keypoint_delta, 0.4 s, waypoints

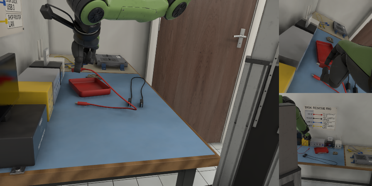R -164 155 588, -13 99 7, -9 -8 99, 0, tips 17 35 106, 18 56 109, 6 45 63, -10 43 56. Base. Camera 268, 3 33 95, 100 -10 0

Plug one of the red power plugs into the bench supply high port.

R500500499498498504499499496t501508496i501492495m500500500r500499502 B500500500
